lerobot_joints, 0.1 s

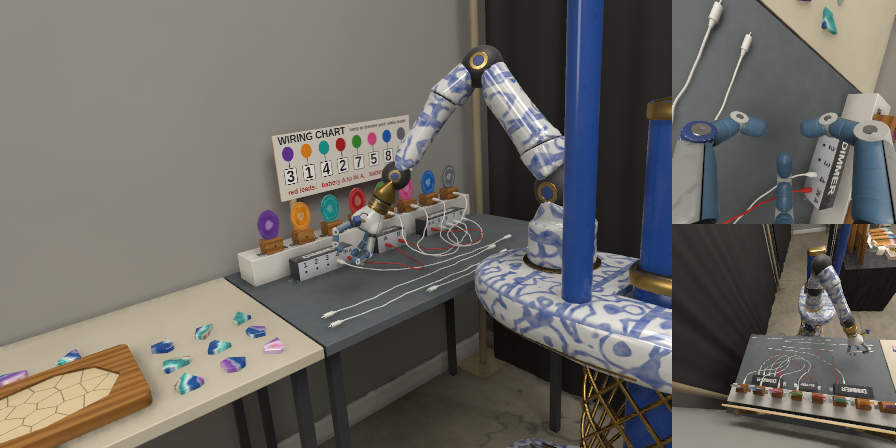R joints 3 30 36 122 -17 2 44, 483 295 933, 33 47 -82, 94 -13 31, 41, tips 0 -29 133, 24 14 132, -25 15 133. Torso joints 543. Base. Camera -491 943 1347, 81 -52 -26, -56 -82 -11
{"j1.pos": 3.3, "j2.pos": 30.5, "j3.pos": 36.4, "j4.pos": 121.8, "j5.pos": -17.0, "j6.pos": 1.6, "j7.pos": 43.7, "grip.pos": 29, "thumb_x.pos": 0.0, "thumb_y.pos": -28.7, "thumb_z.pos": 132.9, "index_x.pos": 24.4, "index_y.pos": 14.0, "index_z.pos": 132.5, "middle_x.pos": -24.6, "middle_y.pos": 14.7, "middle_z.pos": 132.6, "t1.pos": 542.9, "forward.pos": 0.0, "left.pos": 0.0, "turn_left.pos": 0.0}

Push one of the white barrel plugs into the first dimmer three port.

{"j1.pos": 11.2, "j2.pos": 37.8, "j3.pos": 48.8, "j4.pos": 120.1, "j5.pos": -23.1, "j6.pos": 7.9, "j7.pos": 34.6, "grip.pos": 29, "thumb_x.pos": 0.0, "thumb_y.pos": -28.7, "thumb_z.pos": 132.9, "index_x.pos": 25.3, "index_y.pos": 14.2, "index_z.pos": 132.6, "middle_x.pos": -24.5, "middle_y.pos": 14.7, "middle_z.pos": 132.6, "t1.pos": 542.8, "forward.pos": 0.2, "left.pos": 0.0, "turn_left.pos": 0.0}
